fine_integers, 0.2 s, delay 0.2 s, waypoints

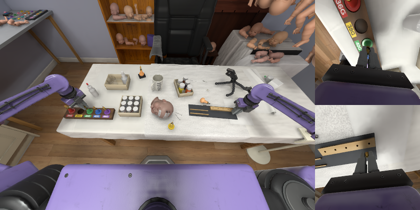R 445 -511 42, 1 0 -100, -10 -99 0, 10. L 458 456 89, 0 0 -100, 86 -50 0, 10. Base. Head 0 58. Camera 118 -2 651, 53 0 -85, 0 -100 0
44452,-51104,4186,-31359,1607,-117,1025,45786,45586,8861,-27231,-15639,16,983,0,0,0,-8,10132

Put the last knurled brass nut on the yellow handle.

41574,-36905,10729,-29887,9799,25,0,45646,45715,8205,-30815,6286,-34,37,46,0,5,-23,10110
